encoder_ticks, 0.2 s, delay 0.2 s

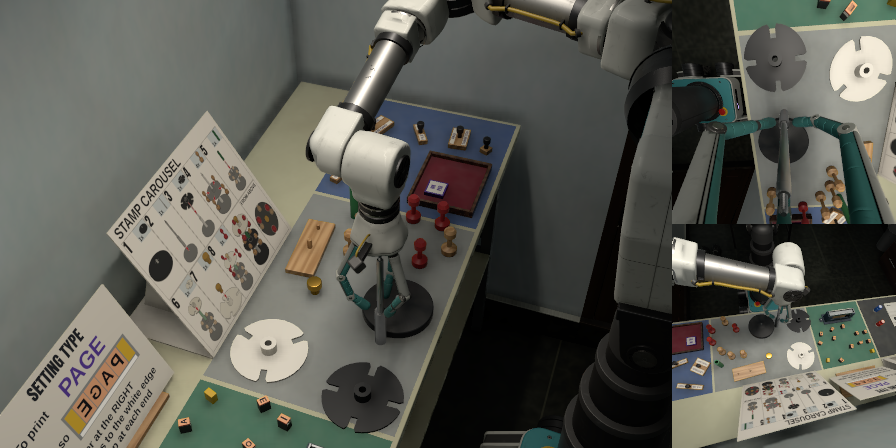R joints 94 23 -108 108 -96 73 -63, 401 17 102, 0 0 -100, 85 -52 0, 30, tips 0 -21 199, 18 11 199, -19 11 199. Torso joints 307. Base. Camera 74 830 1140, 31 -64 -70, -91 -40 -4
3113,2307,825,3273,956,2882,1336,30,0,-21,199,18,11,199,-19,11,199,307,0,0,2048

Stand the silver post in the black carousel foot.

3117,2295,785,3262,951,2841,641,30,0,-21,199,18,11,199,-19,11,199,308,0,0,2048
